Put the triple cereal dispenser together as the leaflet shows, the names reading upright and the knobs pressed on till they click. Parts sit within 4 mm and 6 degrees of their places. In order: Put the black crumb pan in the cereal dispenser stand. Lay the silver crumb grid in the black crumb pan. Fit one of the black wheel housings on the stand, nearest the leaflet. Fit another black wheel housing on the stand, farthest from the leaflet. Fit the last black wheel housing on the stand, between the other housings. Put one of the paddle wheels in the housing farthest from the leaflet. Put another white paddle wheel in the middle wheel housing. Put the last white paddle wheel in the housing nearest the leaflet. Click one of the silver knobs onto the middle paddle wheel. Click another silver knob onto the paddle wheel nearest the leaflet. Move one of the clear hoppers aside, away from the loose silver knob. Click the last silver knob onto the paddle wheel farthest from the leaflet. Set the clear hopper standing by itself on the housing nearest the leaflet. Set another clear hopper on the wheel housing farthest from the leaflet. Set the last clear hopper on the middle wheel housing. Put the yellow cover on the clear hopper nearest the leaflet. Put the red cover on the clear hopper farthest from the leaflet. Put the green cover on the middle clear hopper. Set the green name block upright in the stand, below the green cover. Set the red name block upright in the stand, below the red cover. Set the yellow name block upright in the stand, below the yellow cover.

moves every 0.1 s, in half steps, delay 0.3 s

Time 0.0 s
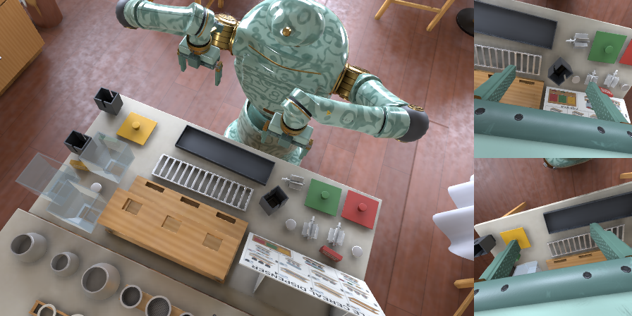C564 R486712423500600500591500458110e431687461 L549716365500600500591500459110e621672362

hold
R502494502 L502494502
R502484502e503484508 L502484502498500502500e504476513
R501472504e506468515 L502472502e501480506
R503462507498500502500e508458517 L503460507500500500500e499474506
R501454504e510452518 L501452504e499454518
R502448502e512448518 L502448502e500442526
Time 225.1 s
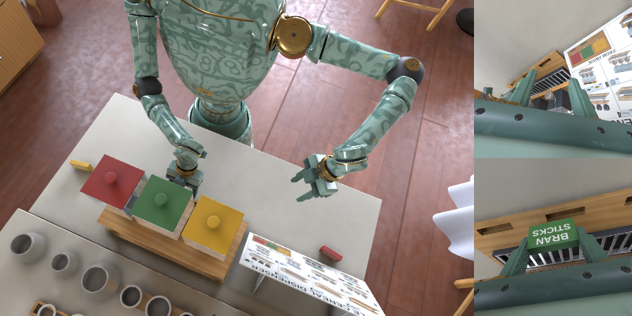C564 R475773343487594469593501462069e443729421 L559726335459591491521500402050e624667398

R500502502500502500500
R498502502
hold
hold
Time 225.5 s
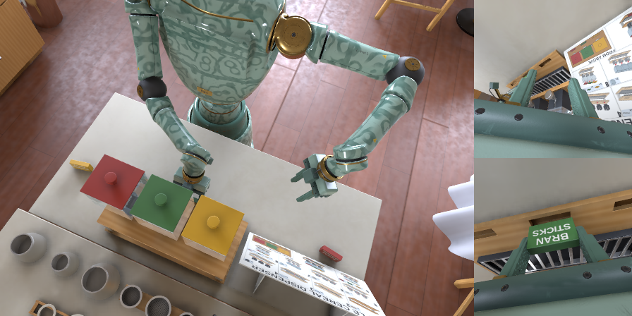C564 R479777340487594468593500463069e446727419 L559726335459591491521500402050e624667398

hold
R502508502502500498500
R502516502
R500516500
R500514500
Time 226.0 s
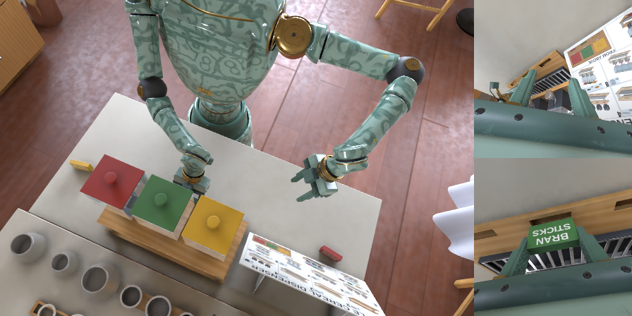C564 R479777340487594468592500462069e446727419 L559726335459591491521500402050e624667398

R500514502
R500516502
hold
hold
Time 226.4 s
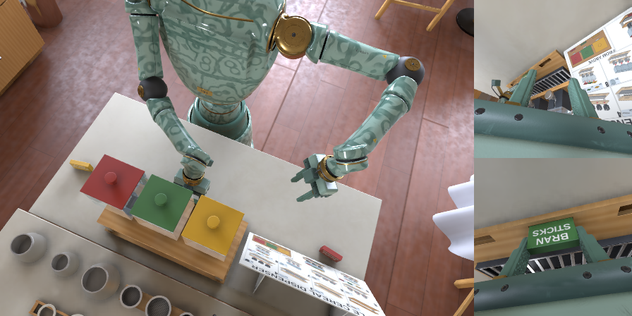C564 R479781340487594469592500462069e447726419 L559726335459591491521500402050e624667398

hold
R500504500500500500518
hold
hold
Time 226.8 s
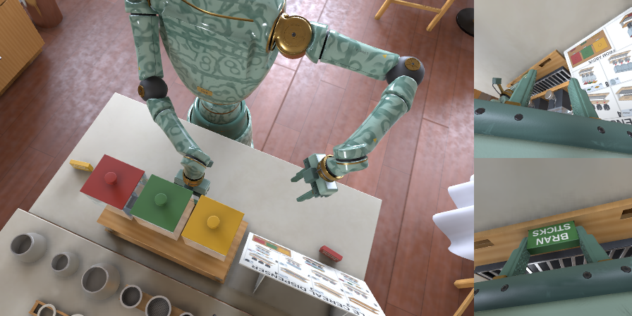C564 R479782340487594469592500462069e447727419 L559726335459591491521500402050e624667398

hold
hold
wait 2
R503476508 L514516486500496500537
R504452517 L528532472500492498500
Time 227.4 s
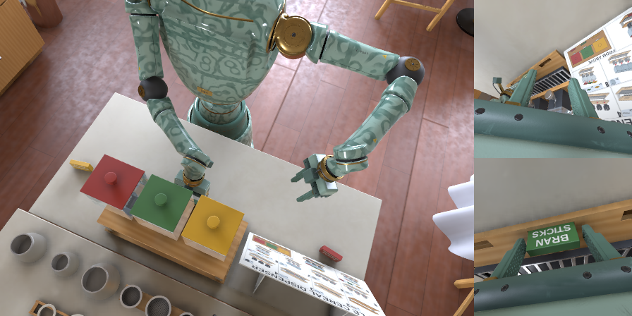C564 R479783340487594469592500462087e447727419 L559726335459591491521500402050e624667398

R492448525e484516514 L542544462503484496500
R477450531502498500500 L551554453503474494500
R453450544502488500500 L554558449503468494500
R436450553502480500500 L554556449503466494500
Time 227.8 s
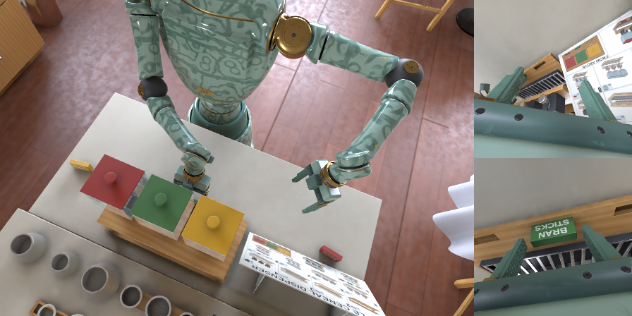C564 R479776343488594469592499462087e446728420 L563731331460591490525500403087e624668397

R427452558502472500500 L552554451501466494500
R425452558502466498500e431522544 L554556451501464494500
R425452558502464500500 L554558451501464494500
R423452557500464500500 L554556449499464494500
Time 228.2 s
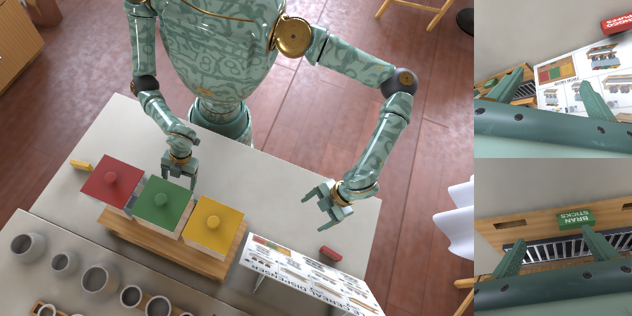C564 R468765352492594468596499472087e437735428 L575743319466593484547502412087e622673393

R425452556500464500500 L554556449499466496500
R427452558500464500500 L552556451498466498500
R427452558498464500500e405478539 L549558453498466498500
R425452558498464500500e391462542 L547558456499470496500
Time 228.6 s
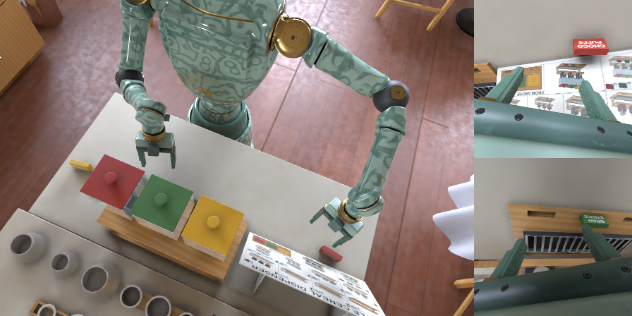C564 R452755364502594466600498499087e422739438 L587756308474594478569502427087e619680388

R425450558498464500500e402460548 L533552468496480497500
R427450558496464499500e419464555 L518542485496490497500e478522483
R427450558496464499500e430466560 L509524495e489508490
R425450558496466499500e438464562 L502506498
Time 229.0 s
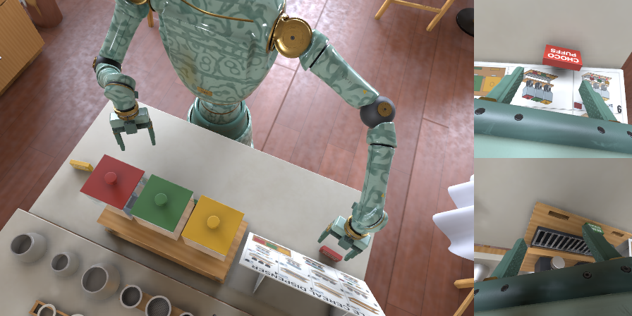C564 R435744377512593466596498526087e403735447 L597769298480594473583501444087e612689381

R427452558494470499500e446464565
R431454557494474499500e454464564 L500498500500500500500
R443462544498484500500e464466549 L500498500
R459472530500492502500
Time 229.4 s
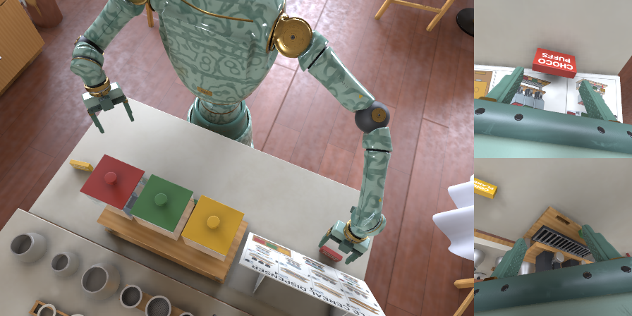C564 R419733389521591466587499550087e387727460 L599773297482594471585500447087e609692379

R479486517
R493494507
hold
R500500500
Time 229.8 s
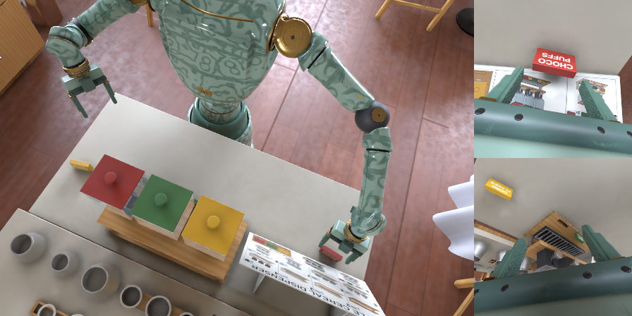C564 R408726397525591465581500559087e379721471 L599773297482594471585500447087e609692379

L500502500
L500518500
L500534500498498502500
L500540500
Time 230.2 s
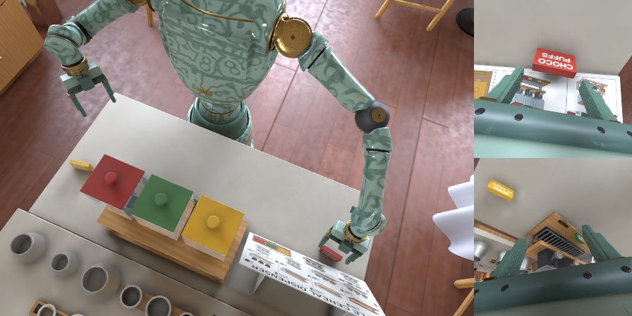C564 R408726397525591466581500559087e379720472 L599773297482594471585500447087e609692379

L500534500498498502500
L498520500
hold
hold
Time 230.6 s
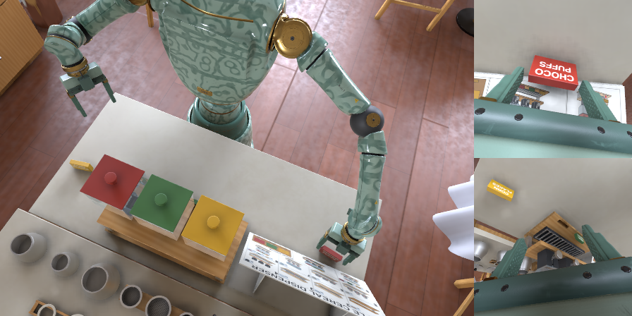C564 R408726397525591466581500559087e379720472 L599781296481594470585500448087e607696378

L502498502500500500460
L502498502500500500460
L500500500500500500460
L500500500500500500490
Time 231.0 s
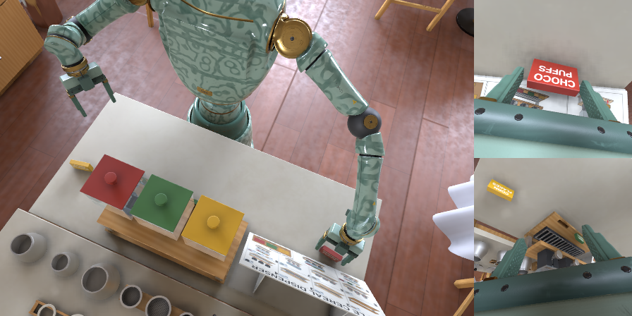C564 R408726397525591466581500559087e379720472 L598782296481593469585500448085e606697377

L500500500500500500490
L500500500500500500490
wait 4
L496476501
L485456506
L457458518
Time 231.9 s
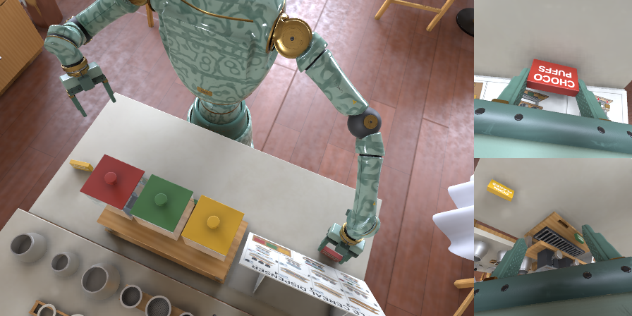C564 R408726397525591466581500559087e379720472 L599782296481593469585500448069e606697377

L425472527
L410484533
L404488536500498500500
L402490536
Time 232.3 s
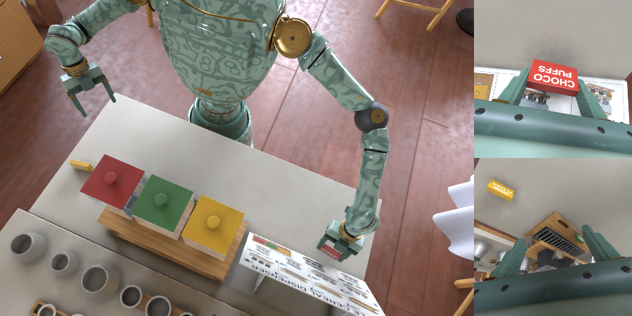C564 R408726397525591466581500559087e379720472 L594776298481593469585500448069e610692380

L400488536500498502500
L399490538502496502500
L401490538502496500500e484504484
L401490538500496500500
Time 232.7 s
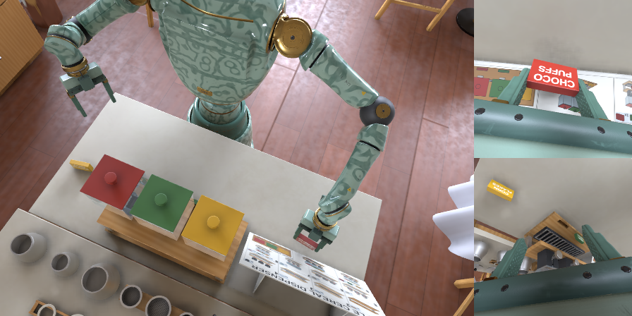C564 R408726397525591466581500559087e379720472 L573773306482593469586499449069e612689381

L402490536500496500500
L402492536
L402490536500496500500
L401488538
